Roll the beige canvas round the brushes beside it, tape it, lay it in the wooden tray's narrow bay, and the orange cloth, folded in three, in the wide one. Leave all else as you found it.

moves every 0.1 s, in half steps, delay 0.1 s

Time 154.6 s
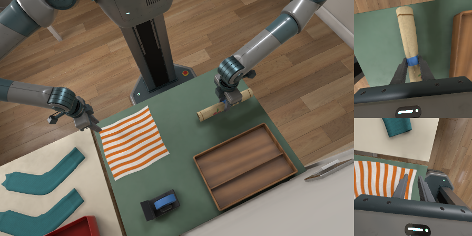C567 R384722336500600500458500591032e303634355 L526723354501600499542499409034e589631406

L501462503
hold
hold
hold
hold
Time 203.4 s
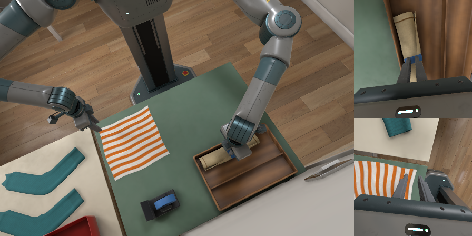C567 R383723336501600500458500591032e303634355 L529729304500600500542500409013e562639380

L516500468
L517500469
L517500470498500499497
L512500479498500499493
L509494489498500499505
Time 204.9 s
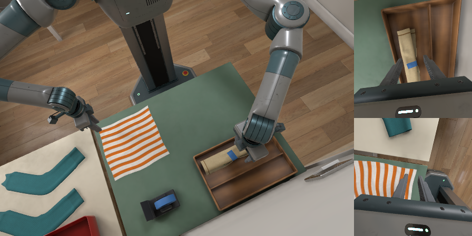C567 R384722336501600500458500591032e303634355 L539718301500600500541500409067e566633381

hold
hold
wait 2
L495516513
L490532522
L489548524
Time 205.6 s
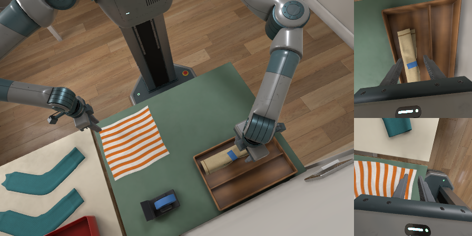C567 R384723336501600500458500591032e303634355 L539718301500600500541500409067e566633381

L493554517
L497556510
L500552504
L500540504
L501528503
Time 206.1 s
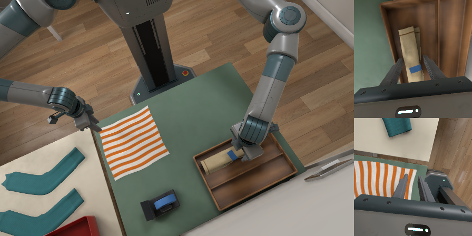C567 R384723336501600500458500591032e303634355 L537728304500600500541501409067e565639382

L501514503
hold
hold
L501500503498500499489
hold
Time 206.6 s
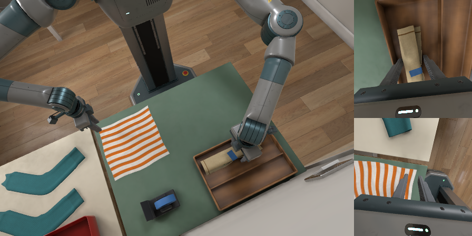C567 R384723336501600500458500591032e303634355 L537732304500600500541500409067e565641382

L500498504
hold
hold
hold
hold
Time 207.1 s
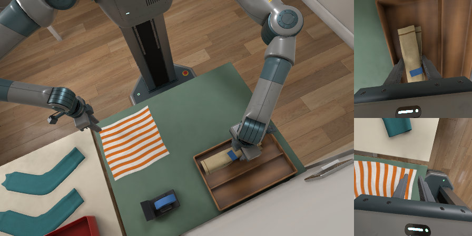C567 R384723336501600500458500591032e303634355 L537732304500600500541500409056e565641382

hold
hold
hold
hold
hold
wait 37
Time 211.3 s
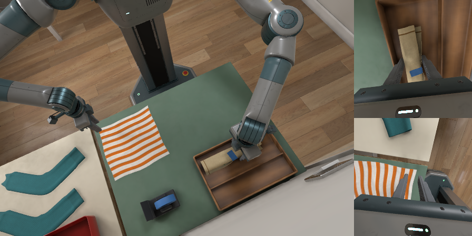C567 R384723336501600500458500591032e303634355 L537732304500600500541500409056e565641382

hold
L501498503500500500490
hold
L500498504
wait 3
L501498503500500500497
hold
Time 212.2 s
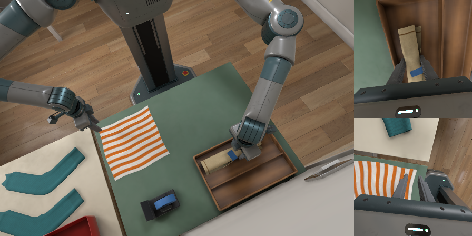C567 R384723336501600500458500591032e303634355 L537732305500600500541500409043e565641382

hold
hold
L501498503500500500496
hold
L501498503500500500496
hold
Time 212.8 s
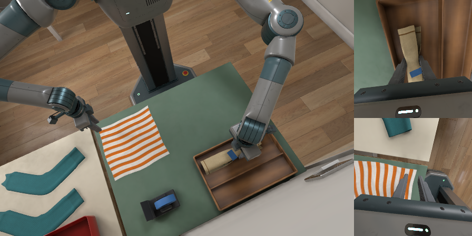C567 R384723336501600500458500591032e303634355 L537732305500600500542500409036e565641382

L501498503499500502496
hold
L501500503500500500496
L501500503500500500500
L501500503500500500496
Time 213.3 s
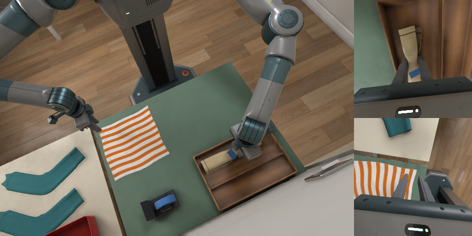C567 R384723336501600500458500591032e303634355 L537732305500600500542500409029e565641382

hold
L501498503500500500496
hold
L501498503500500500496
hold
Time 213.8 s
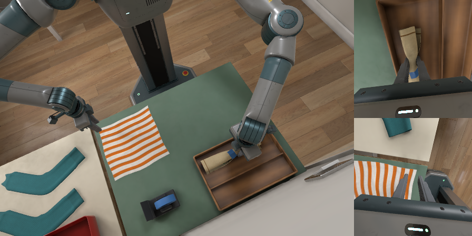C567 R384723336501600500458500591032e303634355 L537732305500600500542500409020e565641382

L499498502500500500496
hold
hold
hold
L501498503500500500496
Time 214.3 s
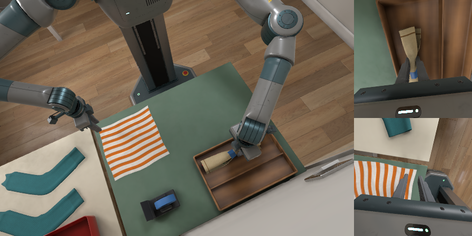C567 R384723336501600500458500591032e303634355 L537732305500600500542500409018e565641382

hold
hold
hold
hold
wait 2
L501494503
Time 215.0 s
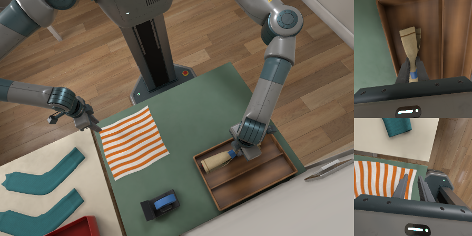C567 R384723336501600500458500591032e303634355 L537732305500600501542500409018e565641382

L501490503
L501484503
L501482503
L501476503
L501472503
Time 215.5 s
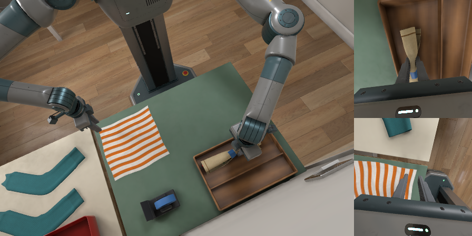C567 R384723336501600500458500591032e303634355 L537730305500600500542500409018e565640382

L503468502
L504466500
L512462500
L514460499
L520456497
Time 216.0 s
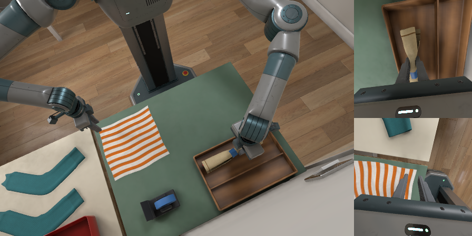C567 R384723336501600500458500591032e303634355 L538724304500600500541500409018e566637382

L522456498
L517466498
hold
hold
hold
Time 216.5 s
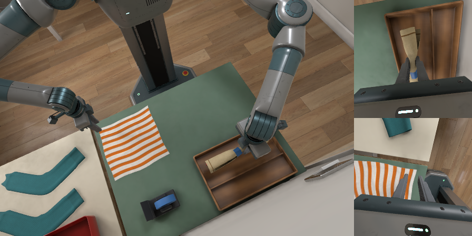C567 R384723336501600500458500591032e303634355 L541718304500600501542500409018e568633383

hold
L509490484492500498500
L518484464487500495500
L527482447483500493500
L531482440482500492500
L533486436482500492500
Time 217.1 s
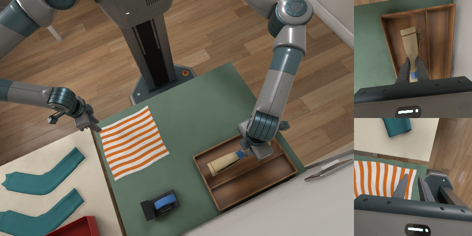C567 R384723336501600500458500591032e303634355 L543717299502600496542496409018e568632382

L536490435480500491500
L537494434480500491500
L535498433480500491500
L535502437482500492500
L531508444482500492496
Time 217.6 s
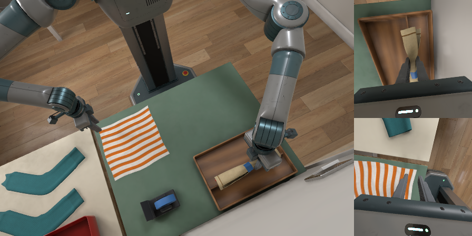C567 R384723336500600500458500591032e303634355 L549715287507598484541483410017e564632379

L523522458
L515536474
L510546487
L505552496
L504550497
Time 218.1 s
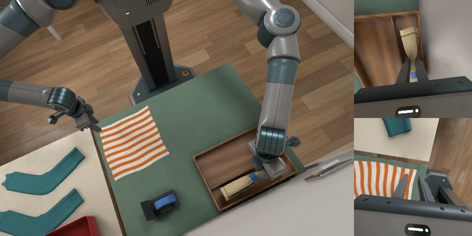C567 R384723336500600500458500591032e303634355 L554720278510597477540475412017e559636376

L505546496
L505536496
L502526497498500499510
hold
L502504501500500500514
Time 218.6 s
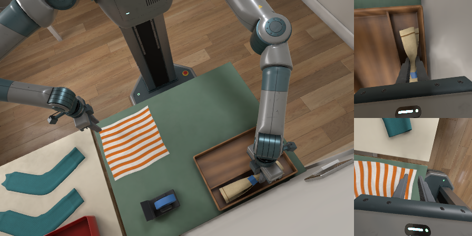C567 R384723336501600500458500591032e303634355 L554729277510597477540474412024e555641375

hold
L501496503
hold
hold
hold
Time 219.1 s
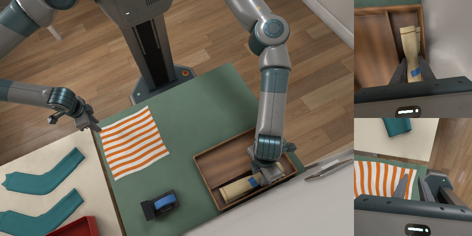C567 R383723336501600500458500591032e303634355 L554730276510597477540474412038e554641375

hold
L500496504
hold
hold
hold
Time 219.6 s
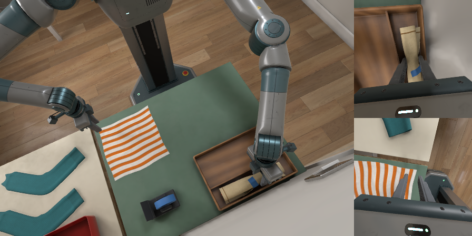C567 R384723336501600500458500591032e303634355 L554729277511597477540474412038e554641375

L500476509
L497456514
L494436519
L488432525
L456444542502500501500
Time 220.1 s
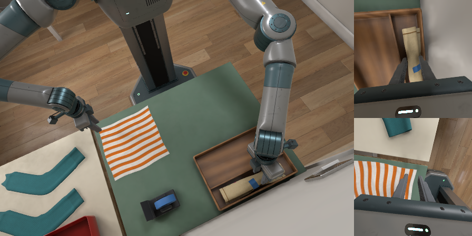C567 R384723336501600500458500591032e303634355 L554723278511597476540474412038e558638376

L420462561503500502500
L391476577505500503500
L376486587507500504500
L373488589509500505500
L370490590509500505497
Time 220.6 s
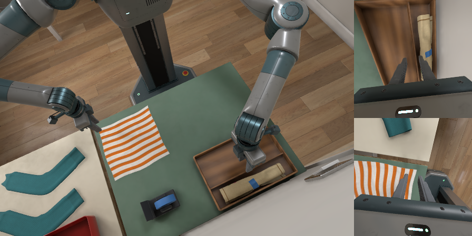C567 R383723336501600500458500591032e303634355 L538717290510597478540476412038e565633380

L370492590509500505500e490494490
L370494590509500505500
L370496590509500505500
L369498592509500505500
L369500592510500503500
